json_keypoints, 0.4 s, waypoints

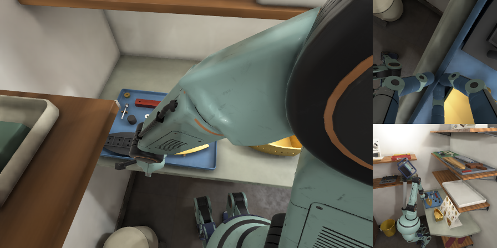R 245 305 27, 16 16 -97, 96 -25 12, 9, tips 0 -10 145, 8 12 146, -8 12 146. Base. Head -7 59. Camera 48 202 597, 51 -6 -86, -11 -99 0
{"arm": {"points": [225.3, 285.8, 143.3, 230.9, 308.5, 24.7, 259.2, 301.0, 28.3], "thumb": [0.0, -9.8, 144.5], "index": [7.9, 11.8, 146.4], "middle": [-8.1, 11.7, 146.2]}, "base": [0.0, 0.0, 0.000], "head": [-0.114, 1.029]}

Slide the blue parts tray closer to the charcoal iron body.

{"arm": {"points": [224.3, 286.2, 142.8, 216.2, 312.2, 22.5, 271.4, 297.8, 29.4], "thumb": [0.0, -22.8, 146.1], "index": [24.8, 12.7, 146.1], "middle": [-24.9, 13.3, 145.9]}, "base": [0.1, 0.0, 0.000]}
